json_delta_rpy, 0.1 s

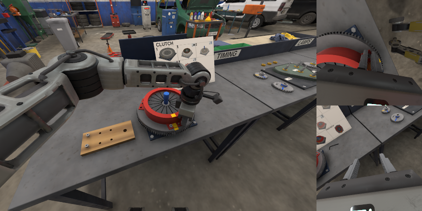R 343 -530 228, 76 -7 -64, -9 -100 0, 60. L 404 -109 75, 0 -1 -100, -93 38 0, 11. Base. Head 0 44. Camera 122 0 439, 72 0 -70, 0 -100 0

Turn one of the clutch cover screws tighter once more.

{"left": {"rotation": {"roll": 0.0, "pitch": 0.0, "yaw": -3.5}, "grip": 0.00}}
